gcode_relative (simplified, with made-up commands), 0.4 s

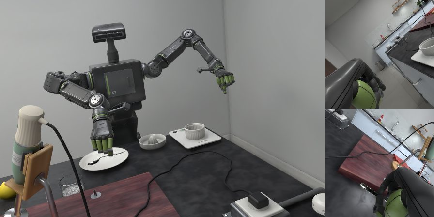R 729 -190 83, 24 -5 -97, 96 -16 25, 0, tips 18 37 105, 19 52 107, 7 44 67, -10 42 60, -21 41 54. L 448 466 146, 49 -11 -87, -84 21 -50, 0, tips 21 -44 80, 17 -47 124, 6 -44 74, -10 -40 66, -22 -39 60. Camera 1649 -284 502, -91 31 -28, 35 93 -12

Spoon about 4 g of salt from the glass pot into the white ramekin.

T1 G91 G1 X12.6 Y-27.4 Z20.3 A15.8 B0.1 C-2.3 S0.1
